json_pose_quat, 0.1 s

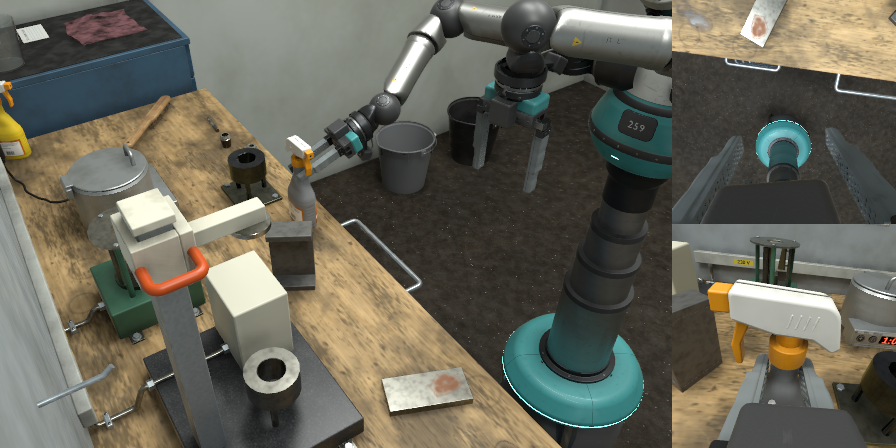R 494 -498 144, 91 -23 -36, -24 -97 2, 28. L 462 -46 343, 0 0 -100, 0 -100 0, 80. Camera 1187 354 902, -53 -56 -64, -72 70 -3
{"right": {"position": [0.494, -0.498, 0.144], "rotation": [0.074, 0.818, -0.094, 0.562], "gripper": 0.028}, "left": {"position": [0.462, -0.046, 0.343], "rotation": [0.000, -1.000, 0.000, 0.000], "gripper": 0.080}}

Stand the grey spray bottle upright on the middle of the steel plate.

{"right": {"position": [0.497, -0.482, 0.169], "rotation": [0.065, 0.817, -0.082, 0.567], "gripper": 0.020}}
